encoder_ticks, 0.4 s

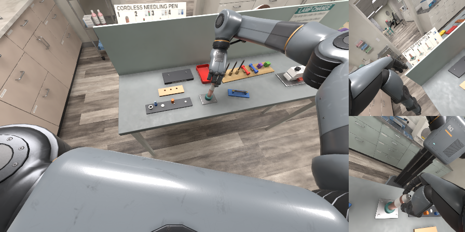R joints 91 37 -101 52 -49 105 31, 550 -107 138, 1 -1 -100, -100 4 -1, 10, tips 14 27 123, 25 63 124, 6 45 64, -14 43 56. L joints 83 107 -46 118 95 -88 51, 501 361 451, 0 0 -100, -97 -26 0, 96, tips 17 13 122, 29 -106 123, 6 -107 125, -18 -107 121. Torso joints 676. Base. Head 10 62. Camera 115 10 551, 47 8 -88, 17 -98 0
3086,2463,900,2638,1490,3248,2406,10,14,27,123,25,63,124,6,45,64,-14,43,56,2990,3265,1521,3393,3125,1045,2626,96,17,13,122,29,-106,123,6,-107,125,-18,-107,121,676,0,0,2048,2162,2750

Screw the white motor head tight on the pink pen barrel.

3063,2541,911,2709,1582,3123,2632,0,20,47,117,24,49,119,6,45,64,-13,43,56,2990,3266,1522,3391,3126,1045,2624,96,17,13,122,29,-106,123,6,-107,125,-18,-107,121,675,0,0,2048,2162,2749
